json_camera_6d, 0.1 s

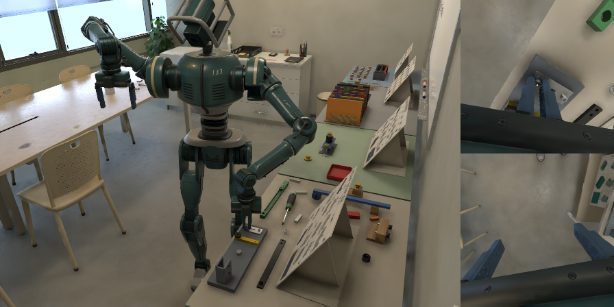R -407 -176 1320, 3 89 46, 98 5 -17, 110. L 63 274 1387, 4 89 46, 100 0 -9, 10. Base. Camera 925, -3 -89 -46
{"right": {"position": [-0.407, -0.176, 1.320], "rotation": [0.176, -0.460, 0.870, 0.984, 0.051, -0.172], "gripper": 0.110}, "left": {"position": [0.063, 0.274, 1.387], "rotation": [0.085, -0.459, 0.884, 0.996, 0.004, -0.094], "gripper": 0.010}, "base": [0.000, 0.000, 0.000]}

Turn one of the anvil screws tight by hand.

{"right": {"position": [-0.407, -0.176, 1.320], "rotation": [0.176, -0.460, 0.870, 0.984, 0.051, -0.172], "gripper": 0.110}, "left": {"position": [0.063, 0.274, 1.389], "rotation": [0.534, -0.408, 0.740, 0.844, 0.221, -0.488], "gripper": 0.000}, "base": [0.000, 0.000, 0.000]}
